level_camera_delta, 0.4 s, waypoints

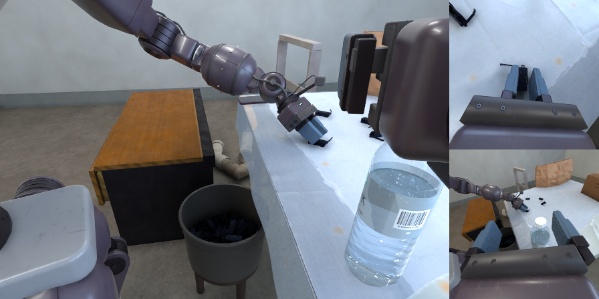R 140 38 182, 26 7 96, 97 -5 -26, 94. L 236 310 626, 63 57 -52, -63 0 -77, 23. Camera 889, -1 49 87, 100 2 0

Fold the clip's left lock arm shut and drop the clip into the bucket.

R500500500 L509500506501523500561
